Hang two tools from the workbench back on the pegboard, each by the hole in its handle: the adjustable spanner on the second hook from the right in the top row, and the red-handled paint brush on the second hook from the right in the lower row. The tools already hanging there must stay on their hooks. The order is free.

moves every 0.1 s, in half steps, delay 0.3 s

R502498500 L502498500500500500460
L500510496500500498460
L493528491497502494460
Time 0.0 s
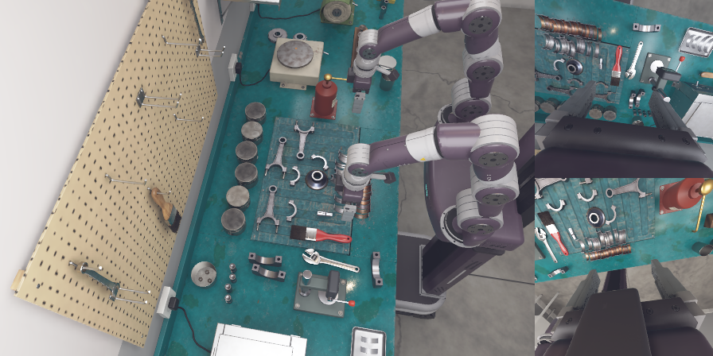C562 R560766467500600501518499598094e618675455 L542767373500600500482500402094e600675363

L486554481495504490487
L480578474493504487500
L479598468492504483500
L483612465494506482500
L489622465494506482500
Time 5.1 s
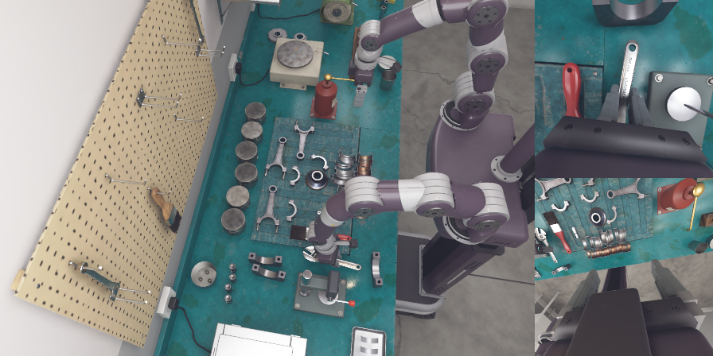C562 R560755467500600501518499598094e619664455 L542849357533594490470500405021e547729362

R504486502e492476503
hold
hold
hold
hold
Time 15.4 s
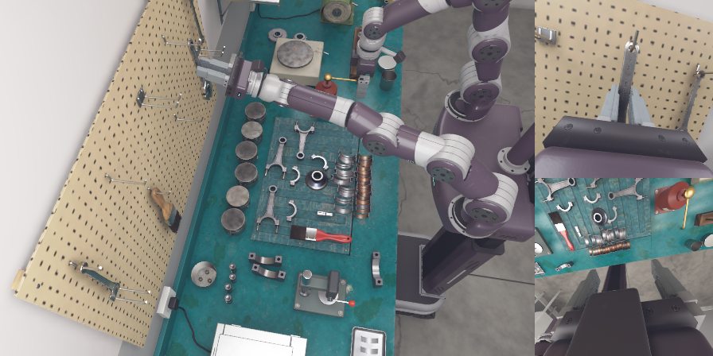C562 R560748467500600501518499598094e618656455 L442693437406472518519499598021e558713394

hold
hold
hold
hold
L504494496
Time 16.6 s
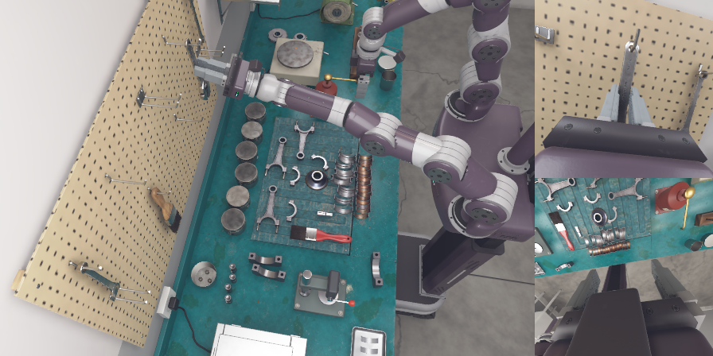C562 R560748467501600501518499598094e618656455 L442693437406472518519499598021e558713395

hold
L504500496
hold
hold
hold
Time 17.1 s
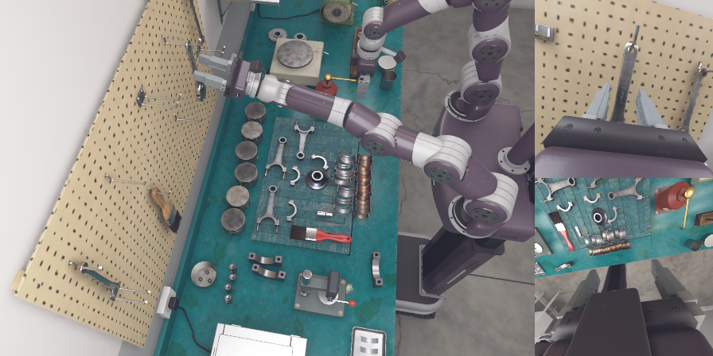C562 R560748467500600501518499598094e618656455 L442694438406472518519499598046e558713395

hold
hold
L504500498
hold
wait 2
L526498494
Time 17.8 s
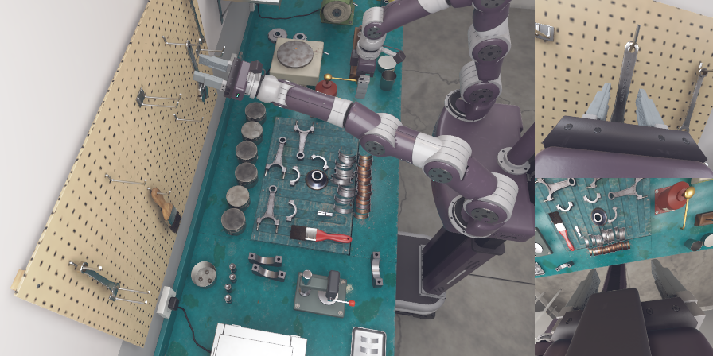C562 R560748467500600501518499598094e618656455 L442695438406472518519499598046e558714395

L549498486
L574500474506496497500
L585510457513492491500
L562536432526486480500
L526562409538478471500
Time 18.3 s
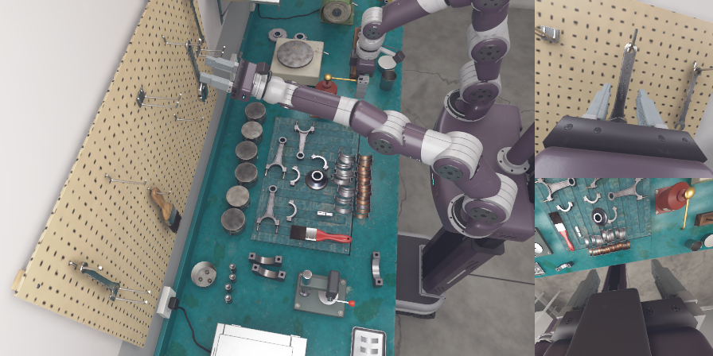C562 R560748467501600500518499598094e618656455 L450695435405473517518497598046e566706392

L503582399543472466500
L499590400545468466504
L508596401543466468500
L518594404544464470500
L526596407542462470500
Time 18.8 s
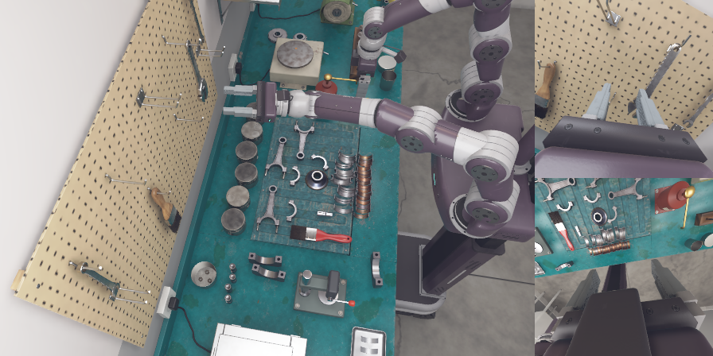C562 R560748467501600501518499598094e618656455 L458711414400494493496465593050e575697386

L532598411542460470500
L539602414542460470500
L543606420540458470500
L552604427540456472500
L559604435538456473500
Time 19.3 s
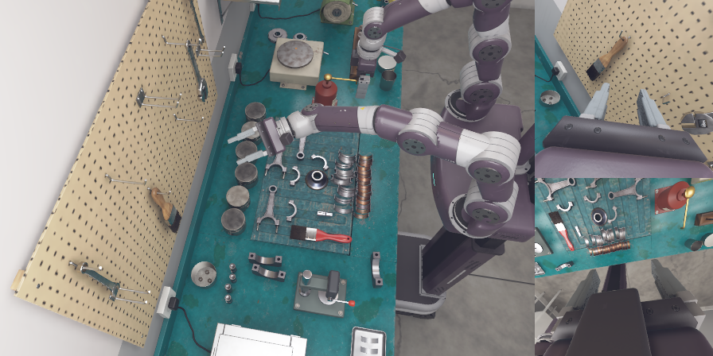C562 R560748467500600501518499598094e618656455 L465737391410526465457440567050e575696383

L565600440536454475500
L572598446536452475500
L577596457536452475500
L579594465534452477500
L582592471532450477500
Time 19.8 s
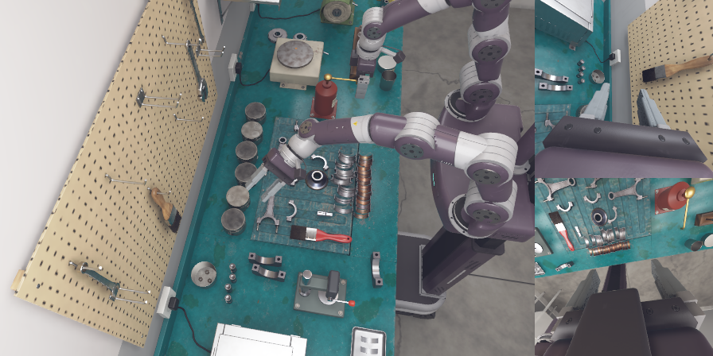C562 R560748467500600501518499598094e618656455 L479763375437558449425438522050e572697381

L584588479532448477500
Re500500500 L587586488530448477500e474504496
Re500500500 L586582497530448479500e468498497
L585578503528446479500e470508497
Re496500500 L583576509526446480500e469514493
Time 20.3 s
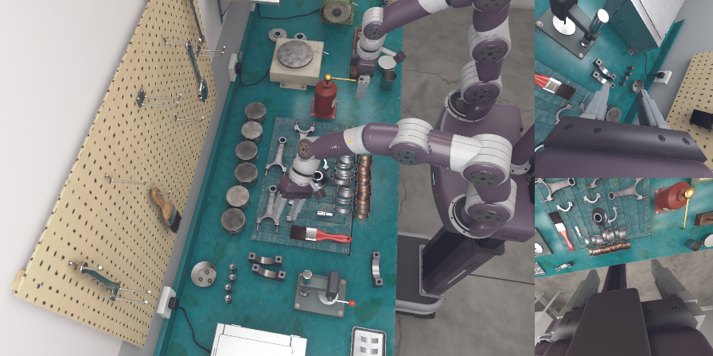C562 R560748467500600501518499598094e618656455 L500787369473582449417454469050e568699379

L582576515526446480500e471524492
L578576521527444482500e475532490
L572576526525444482500e475542490
L569584530523444482500e473552490
L565598531519444484500
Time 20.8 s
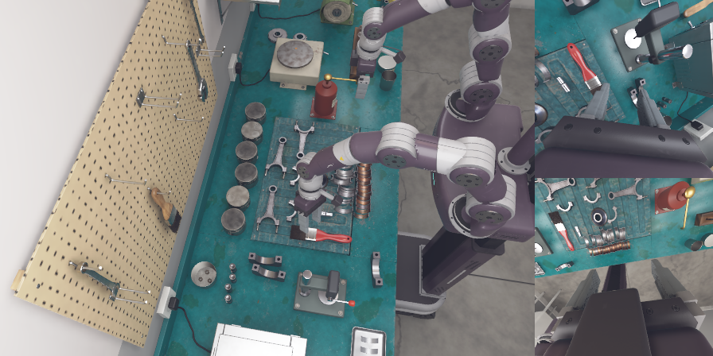C562 R560748467500600501518499598094e618656455 L520807372509594466437479425050e561703378

L559608529517446487500
L550604522513458489500
L537592513507472493500
L526572504504486498500
L518552500502494500500
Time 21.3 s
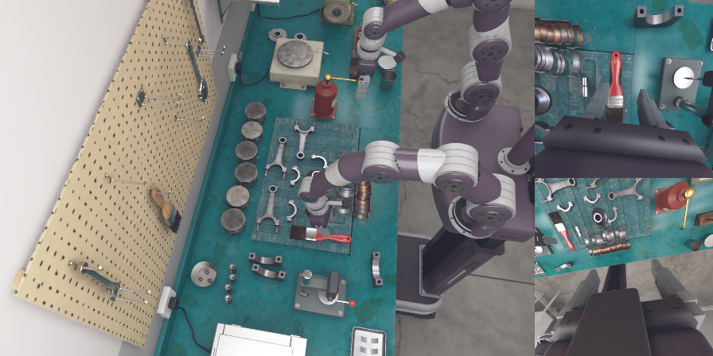C562 R560748467500600501518499598094e618656455 L536832379532594490476498403050e555720376

L510526499
L504508500
hold
hold
hold
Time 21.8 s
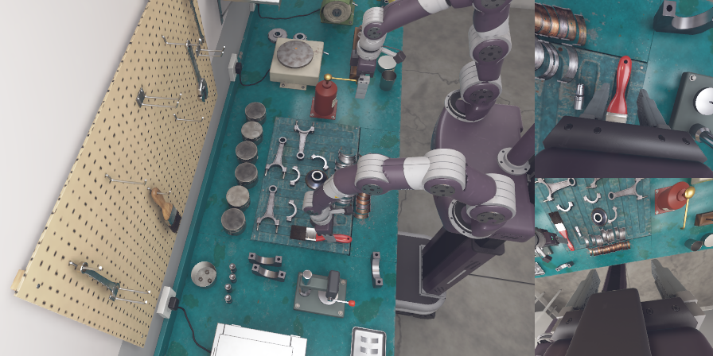C562 R560748467500600501518499598094e618656455 L539844380534594494483500401050e554730376

hold
hold
L500498502
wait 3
L502512500
L502528500502500502500
L502538502
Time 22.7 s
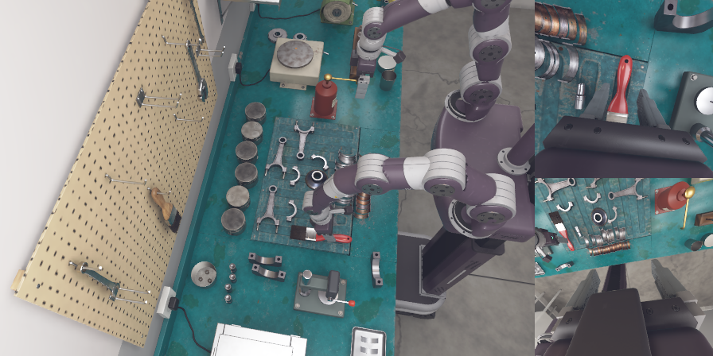C562 R560748467500600501518499598094e618656455 L539844380534594494483500401050e554730376

L502540500
L502536500
L502530500
L502522500
L502516500
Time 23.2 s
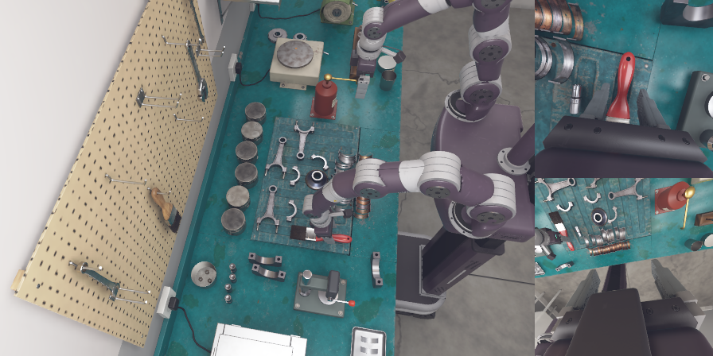C562 R560748467500600501518499598094e618656455 L539852380534594495483500401050e554739376

L500508500
hold
hold
L502498500500500500460
L502498500500500500460
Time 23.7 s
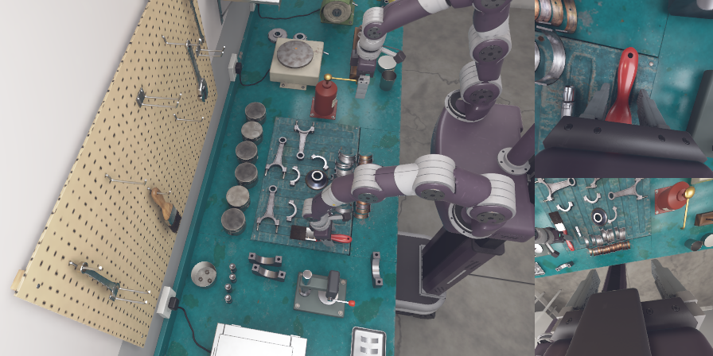C562 R560748467500600501518499598094e618656455 L539857381533594495483500401050e554743376

L502498500500500500460
L502498500500500500490
L502498498500500500490
L502498498500500500490
hold
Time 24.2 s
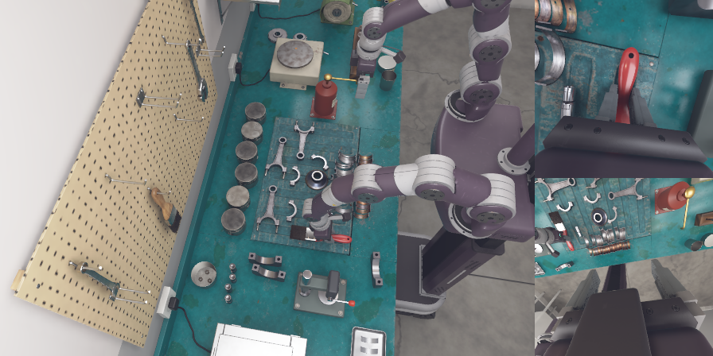C562 R560748467501600501518499598094e618656455 L539857381533594495483500401024e554743376

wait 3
L502474500
L502446500
L502422500
L504412500
L504416500
L502434500
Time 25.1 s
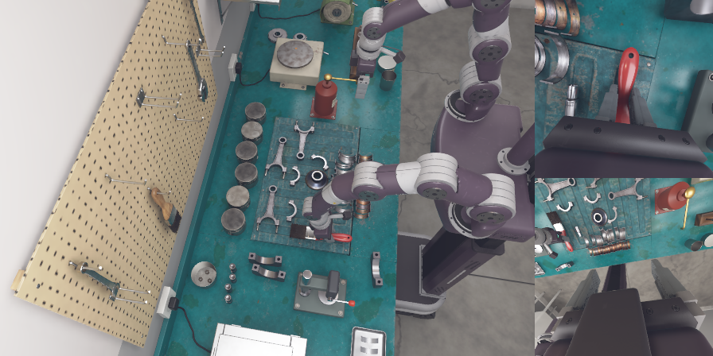C562 R560748467501600501518499598094e618656455 L539850380533594495483500401024e554733376

L502462498
L502484498
hold
hold
L496478502502502502500
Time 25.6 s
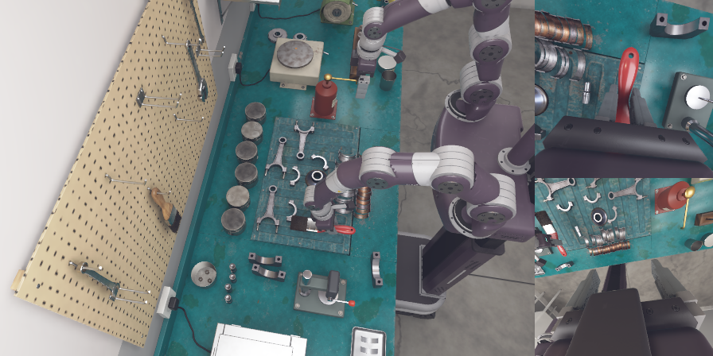C562 R560748467501600501518499598094e618656455 L539834380533594495483500401024e555721376

L488454503502506504500
L470430505507518507500
L458418506511532511500
L447416509513544515500
L441420509512552517500
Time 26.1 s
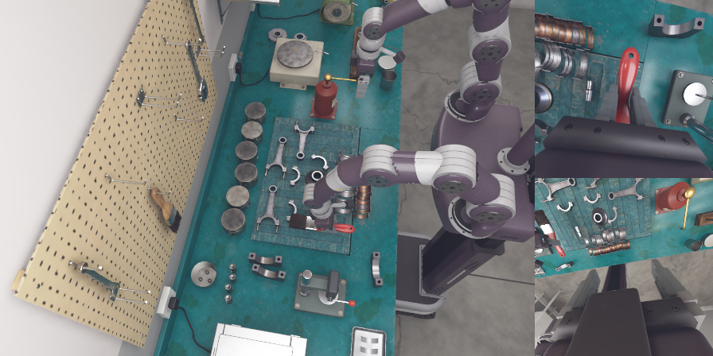C562 R560748467501600501518499598094e618656455 L537828381532595495480501402024e557714375

L440426507512554517500
L444432507510554519500
L446434507508554519500
L446436507506556520500
L448436506504556520500
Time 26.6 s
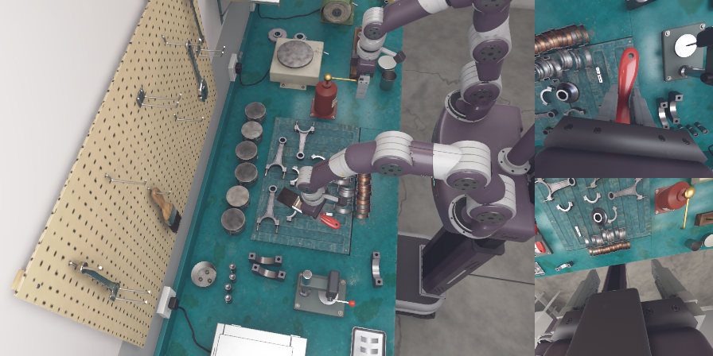C562 R560748467501600501518499598094e618656455 L522808383516599496440506420024e561700374

L448438506504554520500
L450438506502554520500
L452438506498554522500
L455436508496554522500
L455436508494554521500
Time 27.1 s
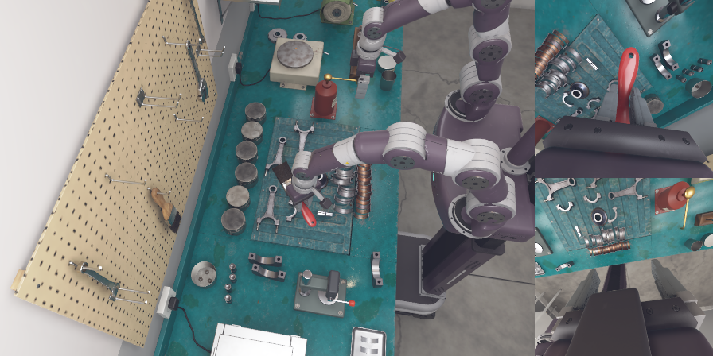C562 R560748467500600501518499598094e618656455 L508792385497600497409496459024e565692373

L456436506492554521500
L455434508490554523500
L457434508488554523500
L458434508488552521500
L460432507486552521500
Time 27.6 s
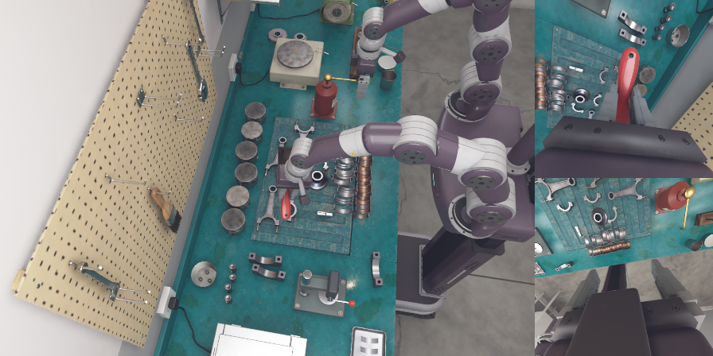C562 R560748467501600501518499598094e618656455 L495776386477597499403477508024e568686373

L462432507482552524500
L463432509480550524500
L463430511480548524500
L465430511478548522500
L465428511476548524500
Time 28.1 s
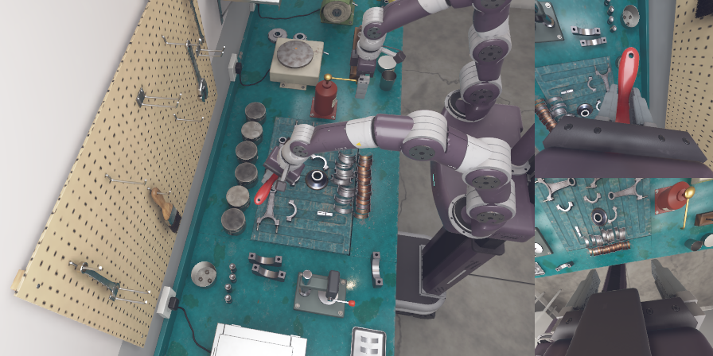C562 R560748467501600501518499598094e618656455 L484759388458591501425464555024e572681372

L467428513474546524500
L467426515472546524500
L466426521470544525500
L462428527470542525500
L461436535472538522500
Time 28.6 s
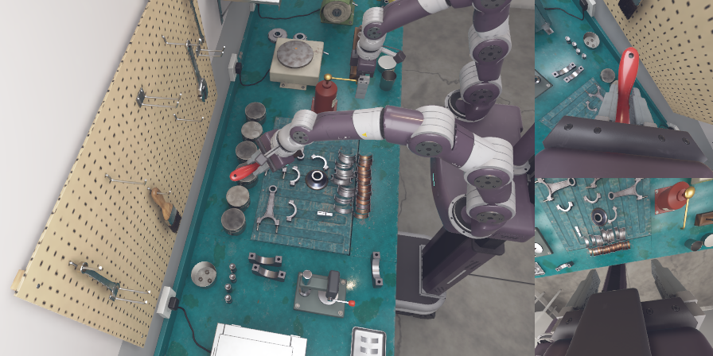C562 R560748467501600501518499598094e618656455 L474741392441581504463469588024e574678372

L460448544476532520500
L462470551483520513500
L467486555493510509500
L476498546
L487502535
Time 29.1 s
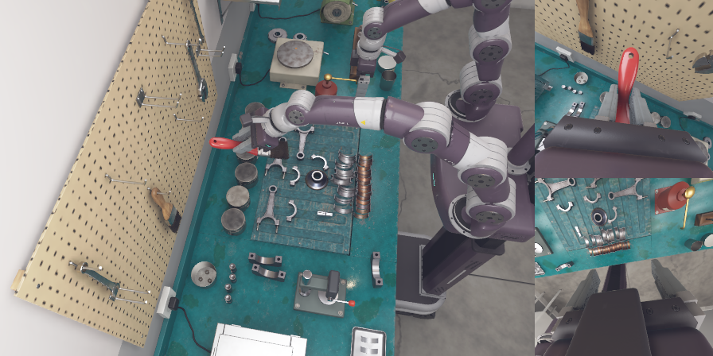C562 R560748467500600501518499598094e618656455 L463725401429570507500490599024e569681377

L498502518500500502500
hold
hold
hold
hold
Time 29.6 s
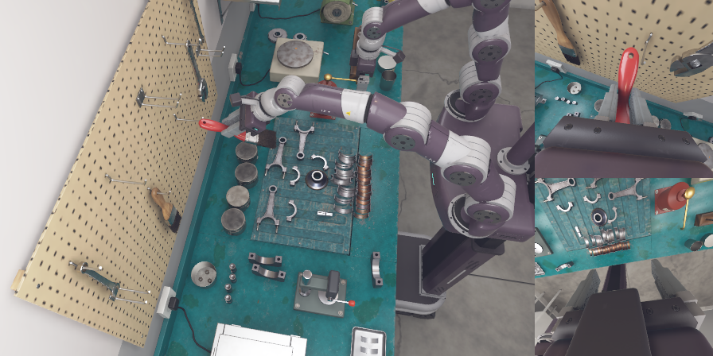C562 R560748467500600501518499598094e619656455 L458725410427568507503492600024e565686381

hold
L501500512
L502500524
L500502528500500498500
L502500526
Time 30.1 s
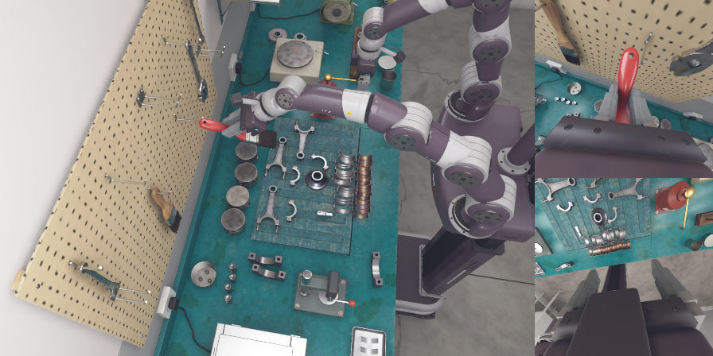C562 R560748467501600501518499598094e618656455 L458725410427568507502492600024e565687382

L502500520
L501498512
L500504504
L500506500
L498512500
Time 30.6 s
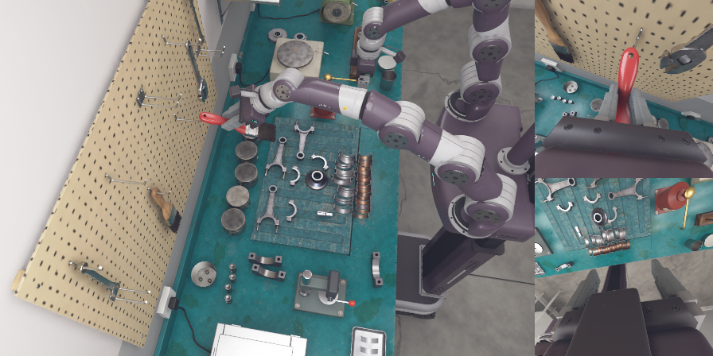C562 R560748467500600501518499598094e618656455 L457726417428569507502492600024e563691386

L496516500
L494518501
L494516499
L498510498
hold
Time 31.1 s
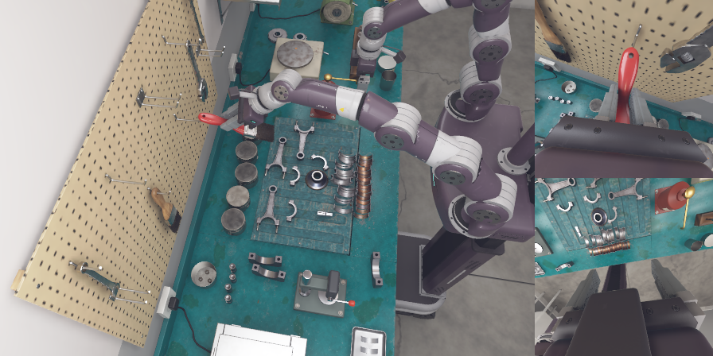C562 R560748467500600501518499598094e618656455 L456729418428569507502492600024e561694386

hold
hold
hold
hold
hold
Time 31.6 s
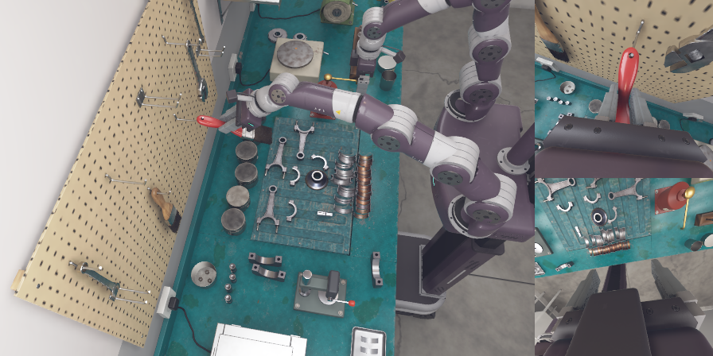C562 R560748467500600501518499598094e619656455 L455731418428569507502492600024e561695386

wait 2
L500502498501500508500
L496508498503500516500
L496514500504500522500
L496512500504500526500
L494512501506500528500
